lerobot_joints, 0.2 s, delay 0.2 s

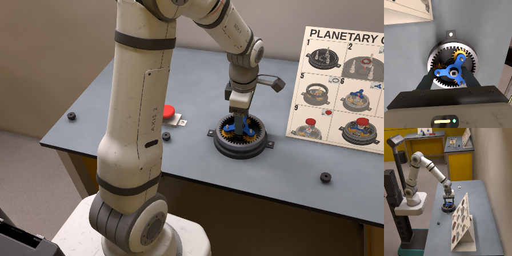R joints 12 18 122 0 40 73, 476 -90 61, 0 0 -100, -100 -8 0, 67. Torso joints 453. Camera -187 -273 710, 64 33 -70, 39 -92 -7
{"j1.pos": 12.3, "j2.pos": 17.8, "j3.pos": 122.0, "j4.pos": 0.2, "j5.pos": 40.2, "j6.pos": 72.9, "grip.pos": 61, "t1.pos": 453.3}

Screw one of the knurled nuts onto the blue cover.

{"j1.pos": 12.3, "j2.pos": 17.8, "j3.pos": 122.1, "j4.pos": 0.2, "j5.pos": 40.0, "j6.pos": 73.0, "grip.pos": 75, "t1.pos": 453.2}
